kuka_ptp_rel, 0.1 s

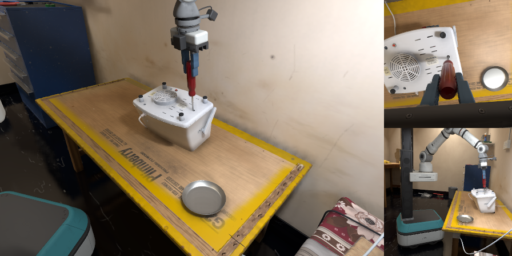R joints 59 45 81 6 47 151, 414 -555 311, 13 -7 -99, -56 -83 -2, 25. Torso joints 368. Base. Camera -262 -711 528, 83 18 -52, 23 -97 4

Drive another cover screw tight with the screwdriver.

PTP_REL {A1 -0.02, A2 -0.02, A3 0.03, A4 -0.07, A5 -0.04, A6 4.31}
GRIP(0.1)
